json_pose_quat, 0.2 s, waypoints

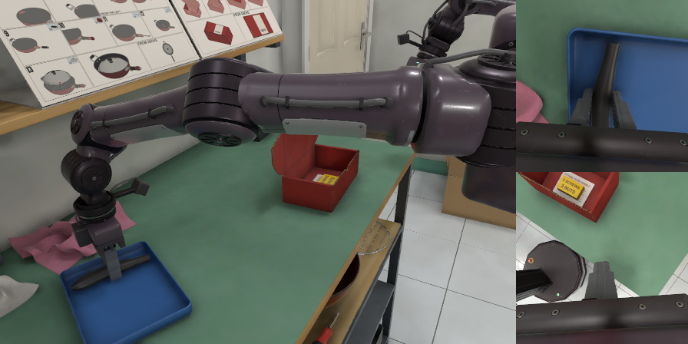R 427 -298 177, 21 39 -90, 80 -60 -8, 0. L 598 482 16, 0 0 -100, -99 16 0, 26. Base. Camera -52 694 512, 65 -61 -44, -70 -71 -5
{"right": {"position": [0.427, -0.298, 0.177], "rotation": [0.134, -0.875, -0.427, -0.184], "gripper": 0.000}, "left": {"position": [0.598, 0.482, 0.016], "rotation": [0.000, -0.647, 0.762, 0.000], "gripper": 0.026}, "base": [0.000, 0.000, 0.000]}

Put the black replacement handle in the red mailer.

{"right": {"position": [0.427, -0.297, 0.177], "gripper": 0.001}, "left": {"position": [0.598, 0.481, 0.029], "rotation": [0.000, -0.647, 0.762, 0.001], "gripper": 0.021}}
